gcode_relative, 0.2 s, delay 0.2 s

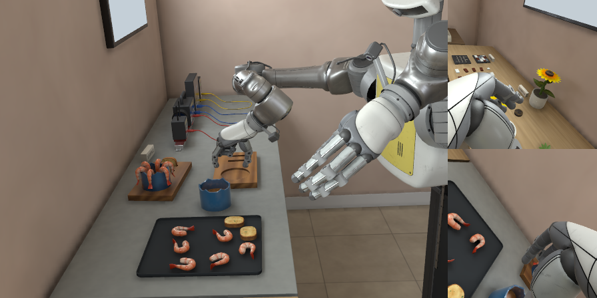R 516 -201 204, 6 -34 -94, 99 -12 11, 45, tips 12 8 134, 16 92 135, 7 47 80, -11 43 71. L 461 414 447, 65 -38 -65, -49 -87 2, 104, tips 9 10 133, 25 -112 135, 6 -113 135, -11 -113 131. Camera 675 1113 756, -10 -93 -36, -99 13 -7

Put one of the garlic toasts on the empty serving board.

T1 G91 G1 X2.1 Y2.4 Z-29.6 A-7.2 B1.9 C-2.8 S48.7
T2 G91 G1 X0.3 Y0.6 Z-0.3
